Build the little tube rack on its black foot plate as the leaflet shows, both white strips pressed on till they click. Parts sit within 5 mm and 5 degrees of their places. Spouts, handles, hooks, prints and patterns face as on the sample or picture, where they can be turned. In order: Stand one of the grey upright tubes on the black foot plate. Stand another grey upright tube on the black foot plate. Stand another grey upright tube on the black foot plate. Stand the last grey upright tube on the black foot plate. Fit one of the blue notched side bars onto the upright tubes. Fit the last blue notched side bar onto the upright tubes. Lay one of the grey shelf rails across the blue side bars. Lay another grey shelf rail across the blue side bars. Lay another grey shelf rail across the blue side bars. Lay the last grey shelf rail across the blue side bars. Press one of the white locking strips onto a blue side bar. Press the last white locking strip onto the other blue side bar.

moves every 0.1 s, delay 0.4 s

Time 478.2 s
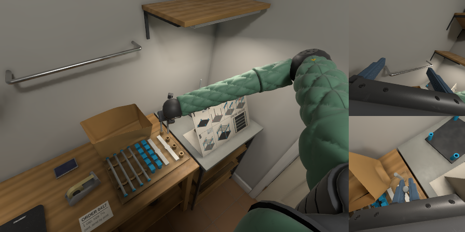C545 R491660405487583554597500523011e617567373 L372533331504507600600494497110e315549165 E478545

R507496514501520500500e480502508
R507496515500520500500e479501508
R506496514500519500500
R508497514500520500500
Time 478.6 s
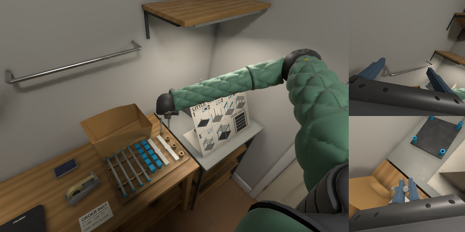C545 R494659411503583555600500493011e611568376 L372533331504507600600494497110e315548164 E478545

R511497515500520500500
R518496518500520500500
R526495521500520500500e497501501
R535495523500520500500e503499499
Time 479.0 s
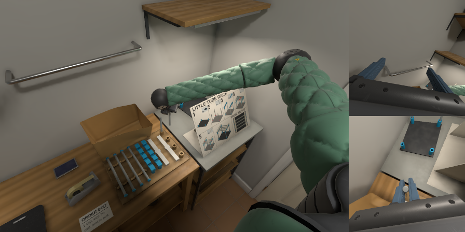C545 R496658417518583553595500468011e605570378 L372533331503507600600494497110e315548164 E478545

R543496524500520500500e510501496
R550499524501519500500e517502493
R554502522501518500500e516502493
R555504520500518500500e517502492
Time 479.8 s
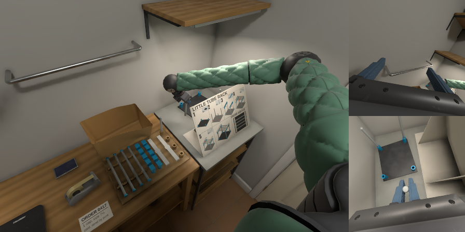C545 R525657436545583533559500419011e612570375 L372533331504507600600494497110e315548164 E478545

R518510504500505500500
R508507502
hold
hold
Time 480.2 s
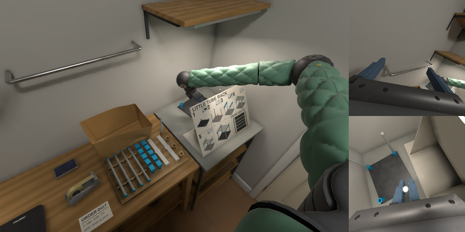C545 R544661442551583523541500409011e619571371 L372533331504507600600494497110e315548164 E478545

hold
hold
R501499499
R501499498
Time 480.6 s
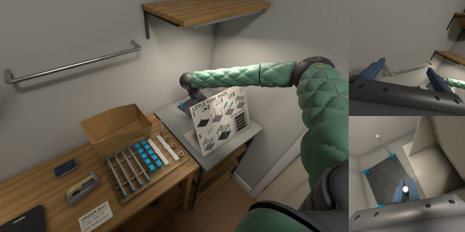C545 R547664443552583521538500408011e621572370 L372533331504507600600494497110e315548164 E478545

R500499498
hold
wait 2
R501498500
R501497500
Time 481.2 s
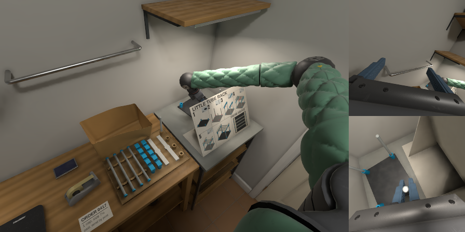C545 R547663443551583521538500408011e621572370 L372533331504507600600494497110e315548164 E478545

R501499499
R501501499
hold
hold
hold
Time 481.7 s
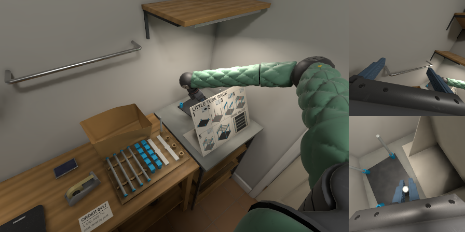C545 R547663443551583521538500408011e621572370 L372533331504507600600494497110e315548164 E478545

R501500499
R501502499
R501504499
R501505499
R501505499
R501504499
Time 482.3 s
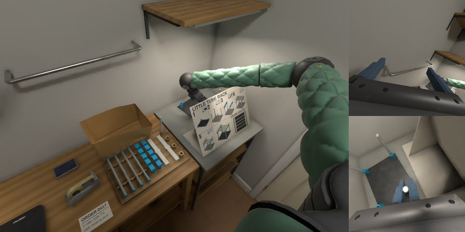C545 R547664443551583521538500408011e621573370 L372533331504507600600494497110e315548164 E478545

R501504500
R502505499
R502504499
hold
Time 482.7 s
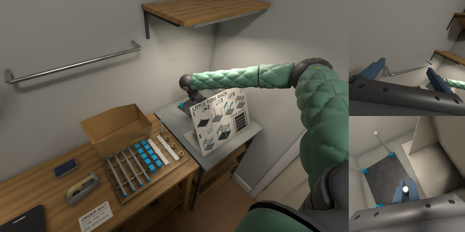C545 R547666443551583521539500408011e620574370 L372533331504507600600494497110e315548164 E478545

hold
R501506500
R501510500
R502514499
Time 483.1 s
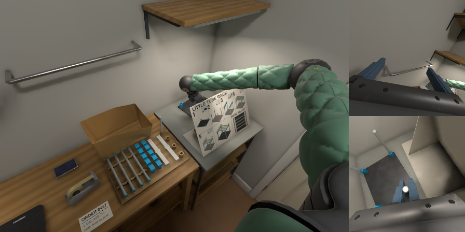C545 R547668443552583522538500408011e620575371 L372533331504507600600494497110e315548164 E478545

R502515499e492505503
R502514499
R502511499
R502508499
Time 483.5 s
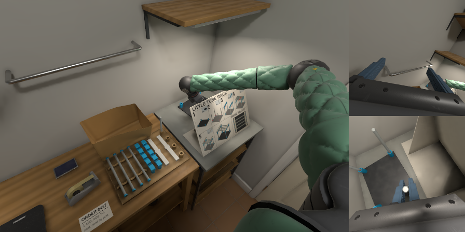C545 R547669443552583521538500408011e619576371 L372533331504507600600494497110e315548165 E478545

hold
hold
hold
R502502499
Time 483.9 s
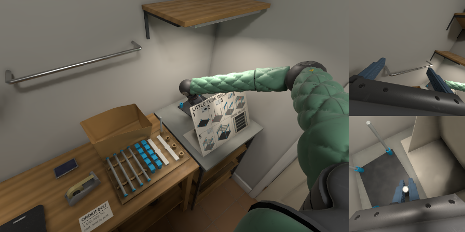C545 R547674443552583521538500408011e618577371 L372533331504507600600494497110e315548165 E478545

R502498499500500500527
R501497500
hold
hold
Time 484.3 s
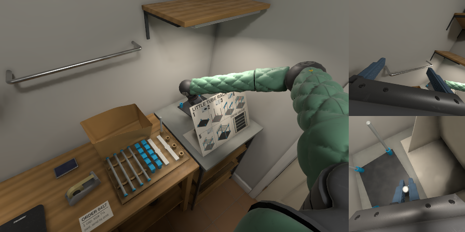C545 R547674444552583522538500408011e618577372 L372533332504507600600494497110e315549165 E478545

R501497498
R498492498
R493485499
R487473499
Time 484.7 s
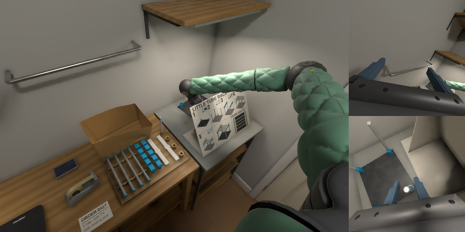C545 R547674443552583522538500408038e618577370 L372533331504507600600494497110e315548164 E478545

R482465499e488489508
R483466498e488488508
R486474497500500500494
R487482496500496501500
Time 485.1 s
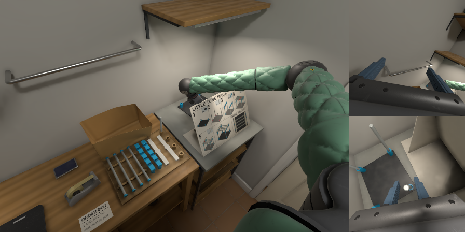C545 R546671443552583522538500408038e618576371 L372533331504507600600494497110e315548164 E478545

R486489494499492501500
R481493490498487500500
R477496488498483500500
R475498487498481501500e493496504
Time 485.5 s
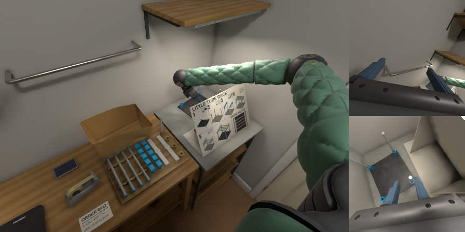C545 R538658442552583522539500408037e616571373 L372533331504507600600494497110e315548164 E478545

R476499486498481501500
R475500486498480501500
R476501486498480501500
R476500486498481501500
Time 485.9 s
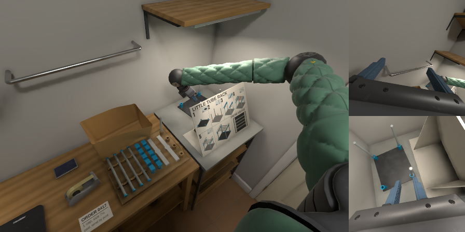C545 R530655439547584529555498416032e615570374 L372533331504507600600494497110e315548164 E478545

R477500486498481501500e491499504
R476500486498481501500e491499504
R477500487498481500500e492498504
R477499486498481500500
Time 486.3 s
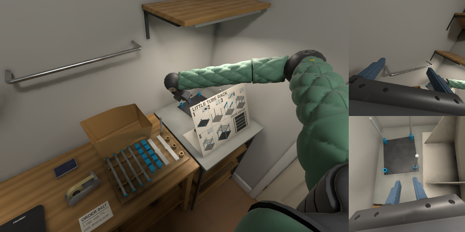C545 R519655434536585539576497435032e614569374 L372533331504507600600494497110e315548164 E478545

R477498486498481501500
R478498486497481501500
R479499486498481501500
R481499486498481501500e494497503
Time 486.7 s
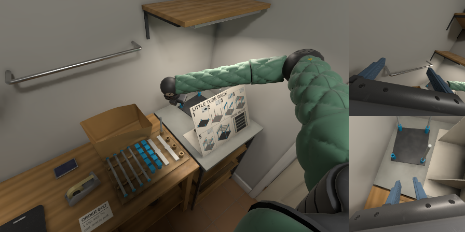C545 R508656428524586544591496459032e612568375 L372533331504507600600494497110e315548164 E478545

R483500485498480501500
R486499486498481501500
R487500485498481501500
R489501484498481501500
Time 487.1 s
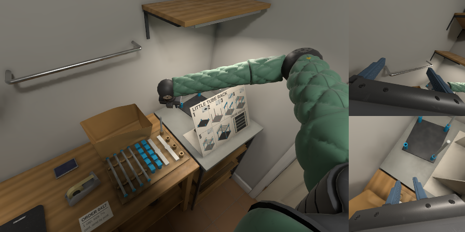C545 R498655422510588546599496486032e612567376 L372533331504507600600494497110e315548164 E478545

R490502484497481501500e500498500
R491503483497481501500e500498500
R491502484498481501500e500499500
R493503484498482501500e500499500
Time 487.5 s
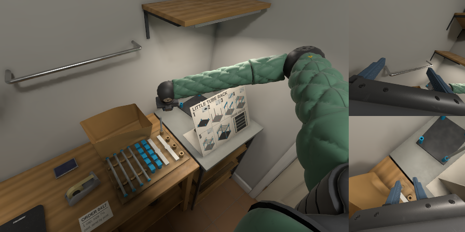C545 R491655416496589545599497515032e612566375 L372533331504507600600494497110e315548164 E478545

R494501486499484501500
R496501490499489500500
R499501493499493500500
R500500497
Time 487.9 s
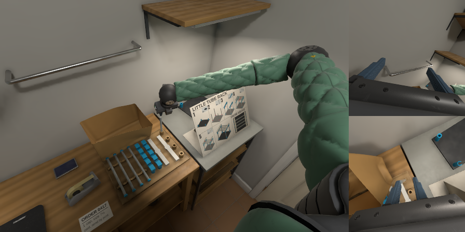C545 R487657410484591539591498542032e614565375 L372533331504507600600494497110e315548164 E478545

hold
R501499499
hold
hold
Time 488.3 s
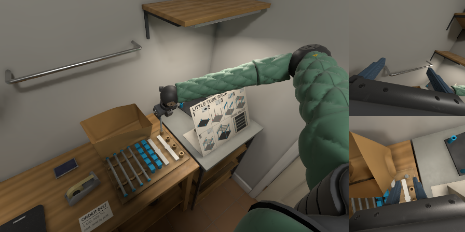C545 R484658405477591534582499557032e615564374 L372533331504507600600494497110e315548164 E478545

hold
R502499500
hold
hold
R502499499
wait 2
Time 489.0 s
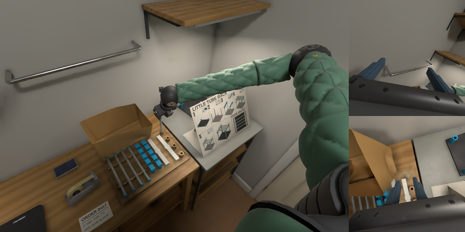C545 R484658405477591534582500558032e615564374 L372533331504507600600494497110e315548164 E478545

R500504501
R498511504
R496520507
R494526510
R494526509e483513506
R496521508e483508506
